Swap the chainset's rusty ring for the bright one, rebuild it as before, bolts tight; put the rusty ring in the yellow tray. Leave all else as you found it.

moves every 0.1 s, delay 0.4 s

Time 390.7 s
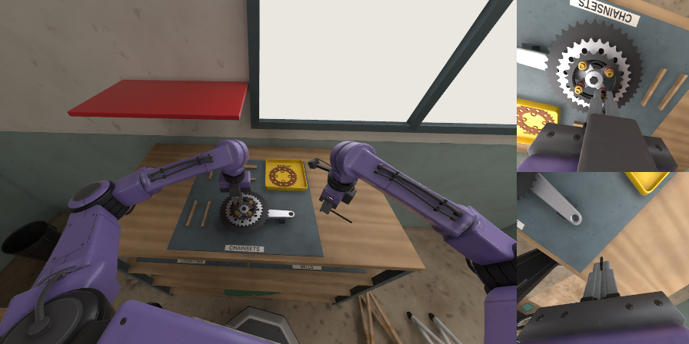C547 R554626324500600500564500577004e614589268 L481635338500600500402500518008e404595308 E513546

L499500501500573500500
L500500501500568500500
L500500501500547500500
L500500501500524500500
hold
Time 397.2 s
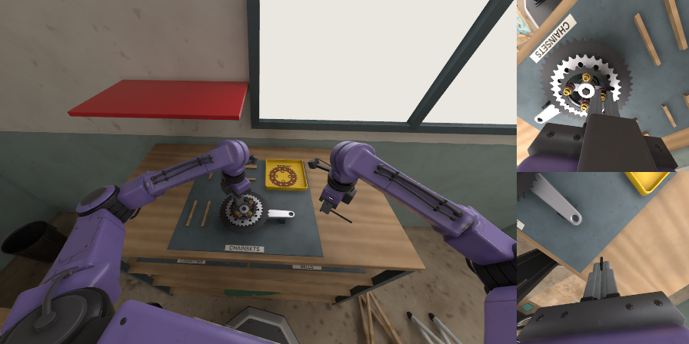C547 R554626324500600500564500577004e614589268 L481635338500600500454500589009e406599308 E513546

hold
hold
hold
L500500500501475500510
L500500500501450500507e494487502
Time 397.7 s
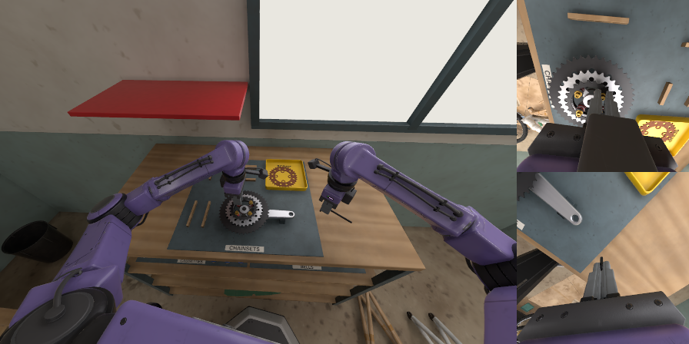C547 R554626324500600500564500577004e614589269 L481635338500600500516500599009e407605307 E513546

L500500500500433500500
L499499500500429500500e495482503
L500499500500428500500
L500500500500427500500e494484501
L500500500500427500500
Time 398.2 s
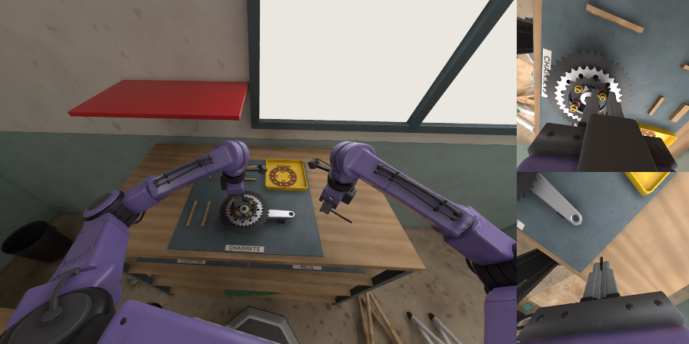C547 R554626324500600500564500577004e614589269 L481635338500600500469500595016e406600308 E513546

L500500500500427500500e495483501
L500499500500427500500e496484501
L500499500500427500500
L500499500500427500500e498485501
L500500500500428500500
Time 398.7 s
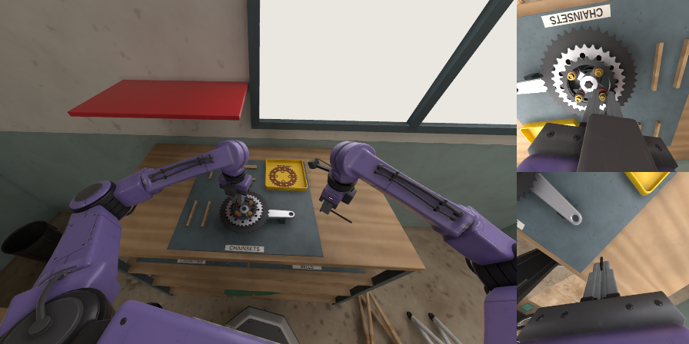C547 R554626324500600500564500577004e614589269 L481635338500600500401500514016e404592309 E513546

L500500500500428500500e498488500
L500500500500428500500
L500499500500427500500e498486500
L499500500500427500500
L500500499500427500500e500486500
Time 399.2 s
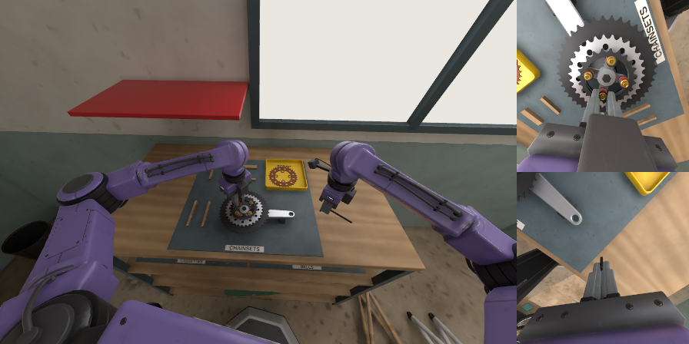C547 R554626324500600500564500577004e614589269 L481635338500600500445500417016e403586309 E513546

L500500500500427500500
L500499500500427500500e500488500
L500499500500428500500
L500500500500428500500e502487500
L500500500500427499500
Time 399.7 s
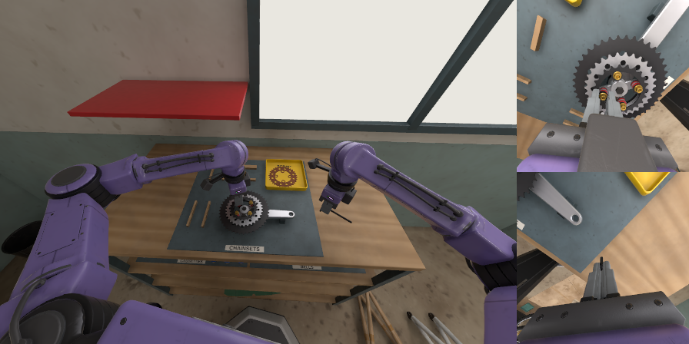C547 R554626324500600500564500577004e614589269 L481635338500600500552500414016e402579309 E513546

L500500500500427499500e501487499
L500499499500427500500
L500500499499428500500e501486499
L500500500500432500500
L500500500500452500500
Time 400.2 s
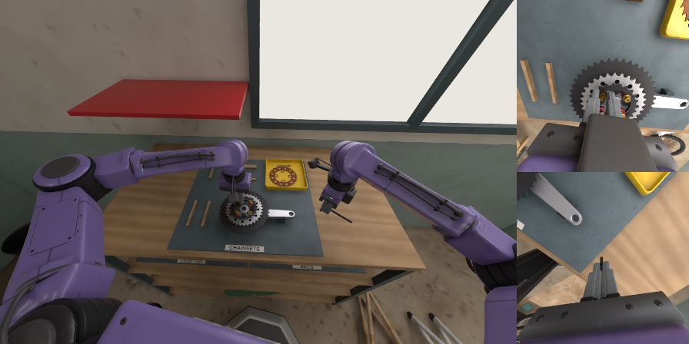C547 R554626324500600500564500577004e614589269 L481635339500600500600500510016e403572309 E513546

L500499500500476500484
hold
L500499500500505500500e498505500
L500499500500526500500e499509501
L500500500500548500500
